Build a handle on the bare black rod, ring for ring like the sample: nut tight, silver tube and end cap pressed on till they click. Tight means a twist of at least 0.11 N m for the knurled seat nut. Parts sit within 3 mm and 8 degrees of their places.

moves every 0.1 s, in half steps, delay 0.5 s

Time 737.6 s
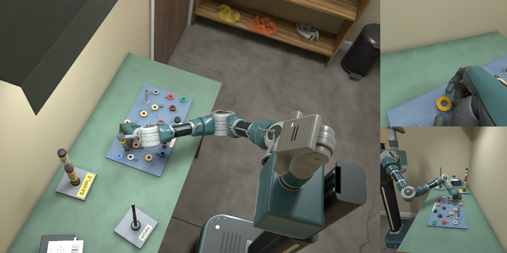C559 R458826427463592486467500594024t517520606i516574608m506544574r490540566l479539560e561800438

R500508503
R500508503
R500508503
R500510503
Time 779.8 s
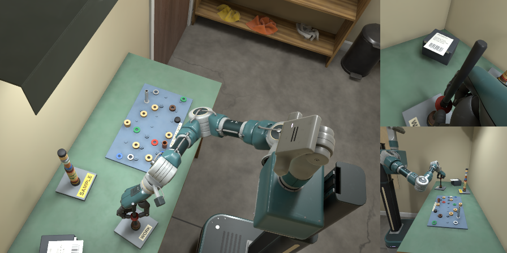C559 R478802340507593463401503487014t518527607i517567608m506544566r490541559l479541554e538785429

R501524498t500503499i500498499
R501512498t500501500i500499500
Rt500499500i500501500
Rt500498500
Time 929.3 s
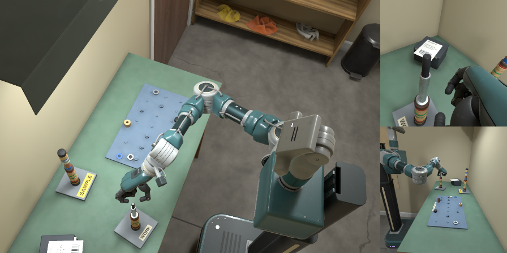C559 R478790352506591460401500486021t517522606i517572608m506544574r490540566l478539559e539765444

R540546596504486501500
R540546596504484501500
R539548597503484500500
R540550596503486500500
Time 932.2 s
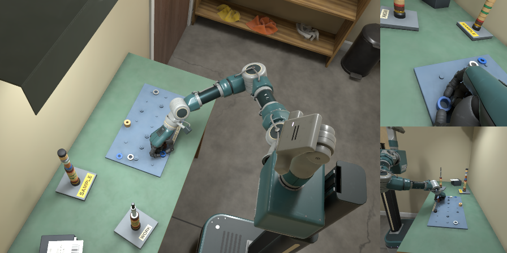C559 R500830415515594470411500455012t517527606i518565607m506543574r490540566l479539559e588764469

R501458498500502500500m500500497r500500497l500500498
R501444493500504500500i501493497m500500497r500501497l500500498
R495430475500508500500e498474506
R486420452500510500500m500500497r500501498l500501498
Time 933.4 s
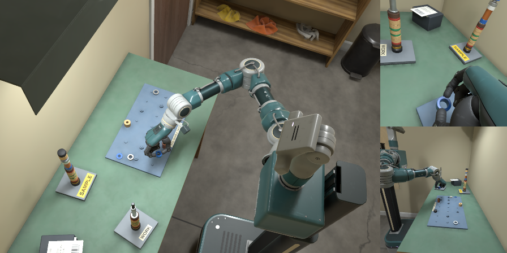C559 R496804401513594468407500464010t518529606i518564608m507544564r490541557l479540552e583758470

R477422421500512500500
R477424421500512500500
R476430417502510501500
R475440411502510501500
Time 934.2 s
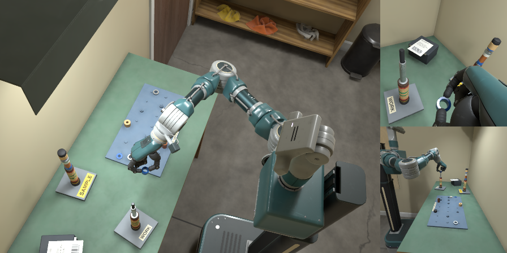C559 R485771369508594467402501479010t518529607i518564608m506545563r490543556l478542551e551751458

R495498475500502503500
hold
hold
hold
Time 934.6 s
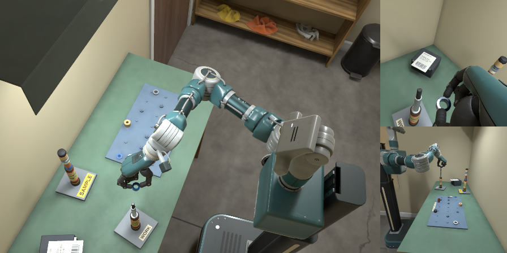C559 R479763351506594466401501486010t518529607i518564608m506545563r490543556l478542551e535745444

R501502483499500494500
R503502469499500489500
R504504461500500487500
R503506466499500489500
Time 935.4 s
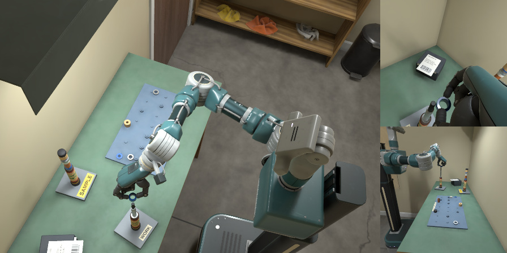C559 R478763343509594466401505488010t518529607i517564608m506545563r490543556l478542551e529743437

R503534497
R503534497
R501526498
R501522498
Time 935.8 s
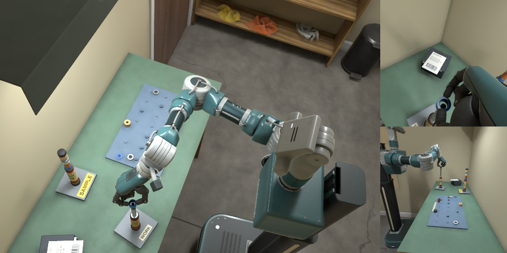C559 R478766339513593465401509488010t518529607i518564608m506545563r490543556l478542551e526744433

R501528498e503508503
R503538497
R501546498
R501552498
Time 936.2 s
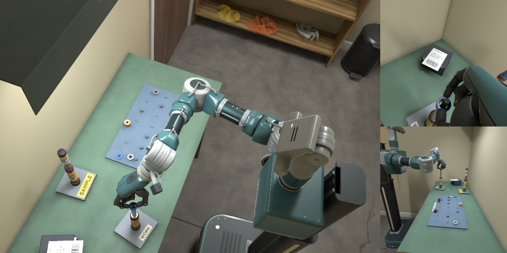C559 R478773339512593465401509488010t518529607i518564608m507545563r490543556l478542551e527748434

R501554498
R501550498
R501540498
R501530498t500504498i501495498
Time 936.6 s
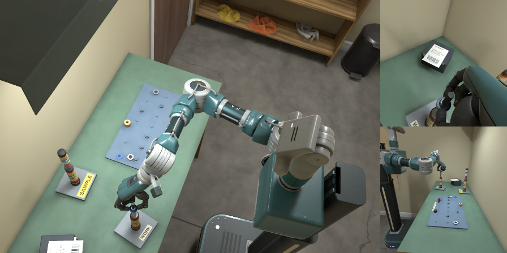C559 R478780340512593465401509488010t518529607i517564608m507545563r490543556l478542551e528750434

R501516498t500502499i500498499
R501506498t500499500i500501500
Rt500498500i500501500
Rt500497500i500502500
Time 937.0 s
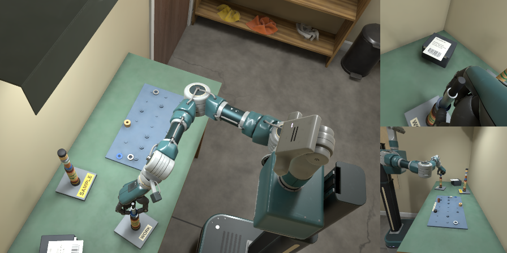C559 R478790340513593465401509488010t518529607i518564608m507545563r490543556l478542551e529757435

Rt499497500i499503500
Rt499496500i499504500
Rm500499503r500499502l500499501
Rt500499500m500499506r500497504l501498505
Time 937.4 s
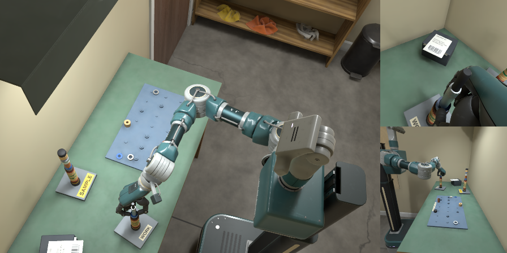C559 R478793340512593465401509488011t518529606i517565608m506545563r490543556l478542551e530759435

Rm500500507r500499505l500499503
Rm500500506r500499503l501498505
Rm500500505r500500502l501499504
Ri500500499m500500504r500500502
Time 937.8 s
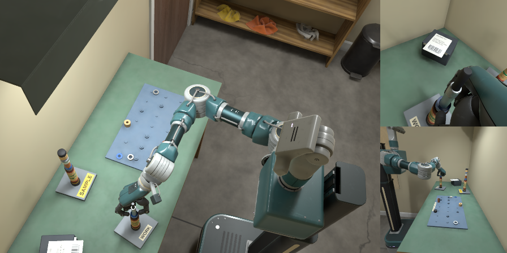C559 R478794340512593465401509488017t517524606i517569608m507545563r490543556l478542551e530759435

Rr500500502
Rr500500502l500500502
R501498498r500500502
R499492510r500500502
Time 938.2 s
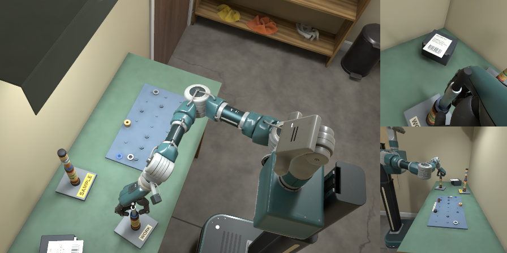C559 R478794340512593465401509488018t517524606i517570608m506544571r490541561l478540556e530759435

R497486526i500501500
R497484547r500499501
R501486564500502500500r500499501
R514500580500506500500e551494561
R527518590499512502500e569502570
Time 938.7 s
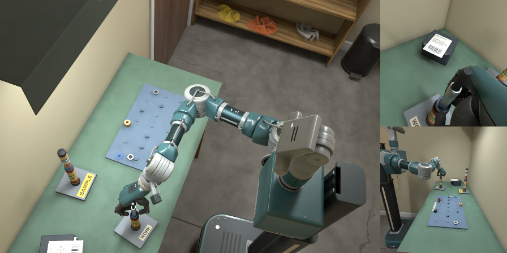C559 R478793340512593465401509488018t517524606i517570607m506544574r490541564l479539560e530759436

R536530598499514502500e583508575
R539532597497514503500
R537532596499514504500
R537532596500514503500
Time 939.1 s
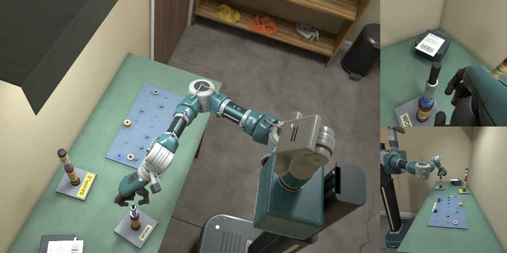C559 R478791349512593465401508489018t517524606i517570607m506544574r490540565l479539560e535758442

R539532597499514502500
R539532597497514503500
R539532597499514504500
R537532596500514503500
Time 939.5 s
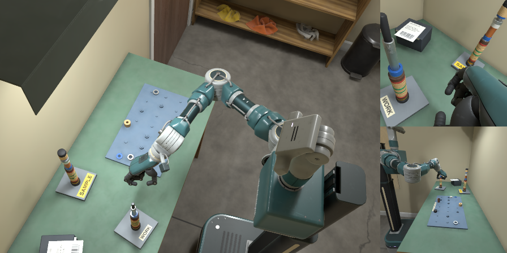C559 R484796369507593463400507498018t517524606i517570607m506544574r490540566l479539560e551759457

R537534596499514502500
R537538593497514503500
R535542586499514504500
R531544575500514503500
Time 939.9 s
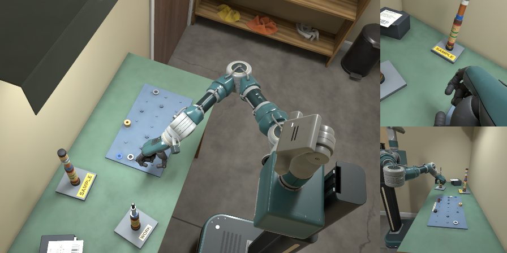C559 R492802390501592461400504508018t517524606i517570607m506544574r490540566l479539560e573759467

R524538556499510502500
R515528536499506502500
R508514515
R503504503
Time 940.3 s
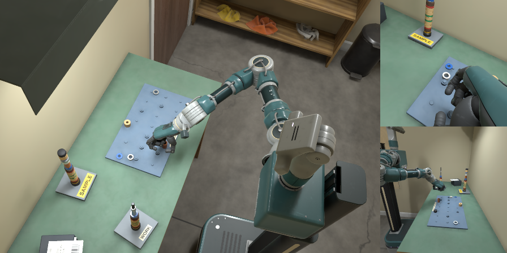C559 R499810410495592461402502518018t517524606i517570607m506544574r490540566l479539560e594754472

hold
hold
hold
hold
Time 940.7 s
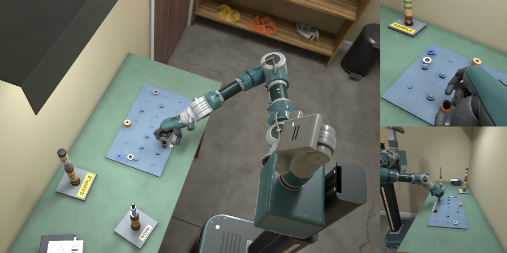C559 R504817423490591460403500525018t517524606i517570607m506544574r490540566l479539560e603751472

R494506501
R490514502
R489520504
R492522504t500503500i500497500
R494522501t500505500i501492500
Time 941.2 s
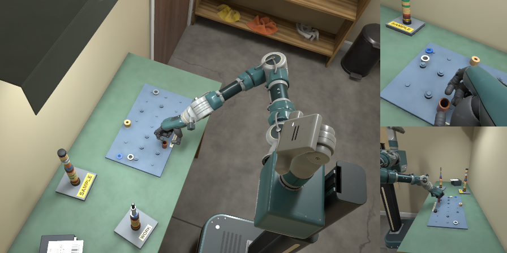C559 R504818424490591461403500526018t517524606i517570607m506544574r490540566l479539560e604751472

R498518499i501490500
R501510498i500495500e494496501
Ri500497500
Rt500498500
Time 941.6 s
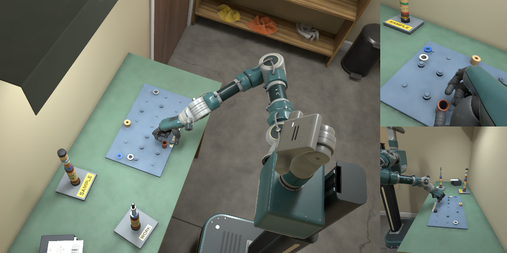C559 R502821425490591461403500526018t517524606i517570607m506544574r490540566l479539560e602752472

Rt500500499i501496498m500500498r500500498l500500498
Rt500503498i501495497m500500497r500500497l501500497
Rt500505498m500500497r500500497
Rt500506498i501494498m500500497r500500497l501501497
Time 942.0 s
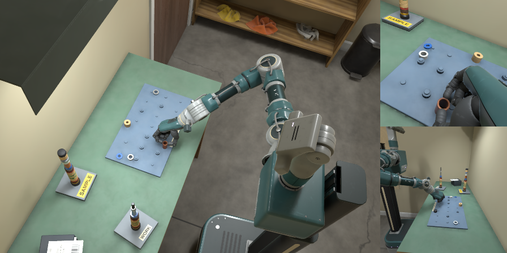C559 R502824425490591461403500526010t517528606i518562608m507544574r490540566l479539560e600753472

Rm500500497r500500497
R501498498m500500497r500500497l500500498
R500488497m500500497r500500497l500500498
R500476497
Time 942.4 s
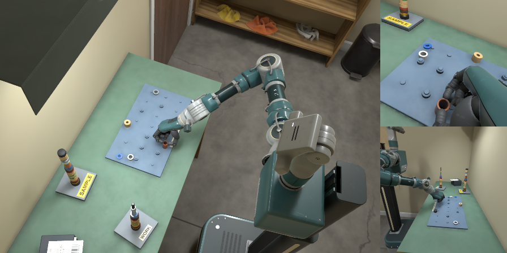C559 R502825425490591461403500526009t518528606i518561607m507544572r490540563l479539558e600753472

R501460496t500503498m500500497r500501498l500501498
R501448493500496500500
R493434474500492500500
R486426452500490500500i501492496m500501498r499501499l500501498
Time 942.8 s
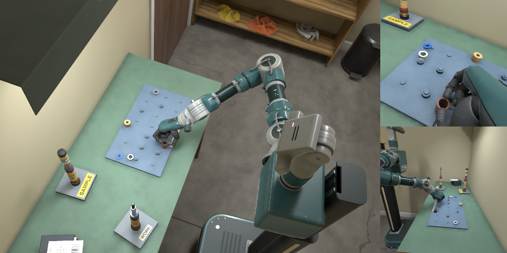C559 R502824425490591461403500526008t518530606i518562608m507544568r490540560l479540555e600753472

R480424434500490500500
R477428421500490500500
R476430417500488500500r500501499
R476432417500488500500
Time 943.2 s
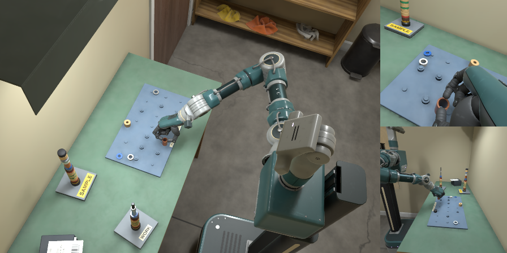C559 R501815424490591461403500524008t518530607i518562608m507544565r490541558l479541553e602751472

R477430418500490500500
R477430418500490500500
R477432418500488500500e419492479
R477432418500488500500e415484474
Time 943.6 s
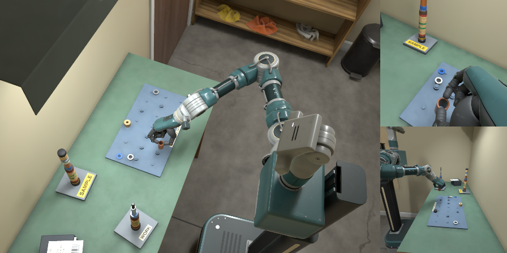C559 R497800411493591460401500517009t518530607i518562608m507545563r490541557l478542551e595751472

R478432417500490500500e413480467
R478432417500490500500e413480461
R477430418500490500500e418476460
R477434418500490500500e421474455
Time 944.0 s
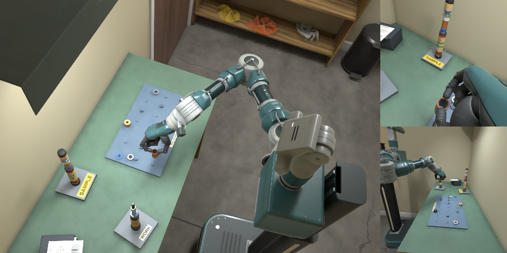C559 R492786394497591460400500509009t518530607i518562608m507545563r490542556l478542551e579753470

R477438413500488503500e420470443
R475448409500488503500e424472442
R475464409500490500500
R477478413500492500500
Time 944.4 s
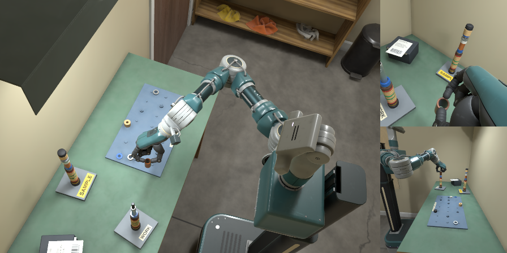C559 R487772377500591459400501501009t518530607i518562608m507545563r490542556l478542551e560749463

R482488431500494500500
R489494454499496502500
R497500479499498502500
R501500493
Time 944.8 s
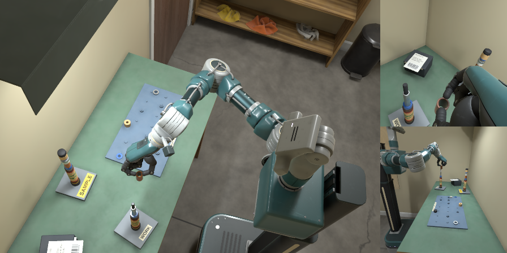C559 R481760359503591460400500493009t518530607i518562608m507545563r490542556l478542551e543743452

hold
hold
R504500480
R505502465503500500500
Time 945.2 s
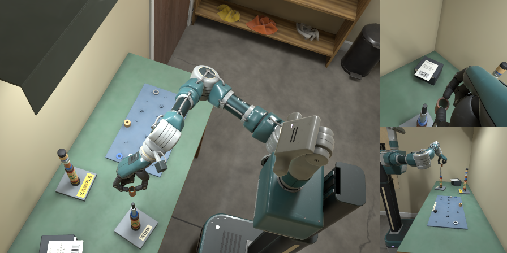C559 R477758347505591460401500489009t518530607i518562608m507545563r490542556l478542551e533740442

R505504460
R504508467
R505512481501500498500
R504518493
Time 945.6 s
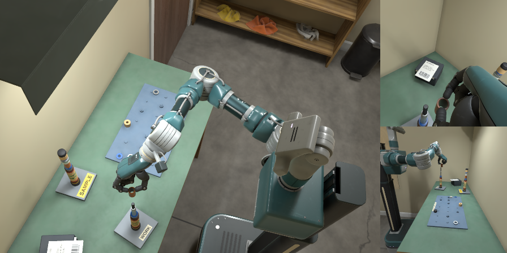C559 R477758347505591459401500489009t518530607i518562608m507545563r490542556l478542551e532741441

R503528497
R503536497
R503536497e505514507
R501530498
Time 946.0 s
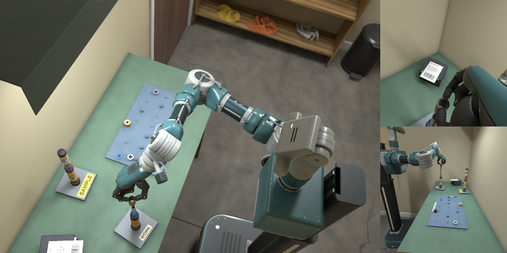C559 R478759340505592461401501488009t518530607i518562608m507545563r490542556l478542551e529740436

R501524498t498503497r500501499
R501526498
R501532498
R501544498
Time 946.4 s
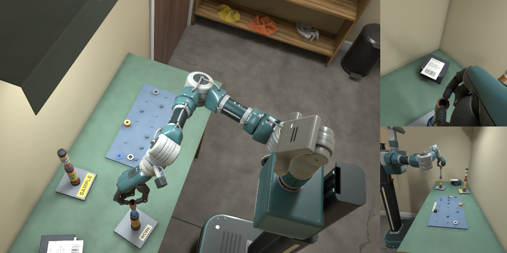C559 R478765340506592461401501488009t518530607i518562608m507545563r490542556l478542551e528743436

R501554498
R501552498
R501544498
R501532498t499502499i501494497
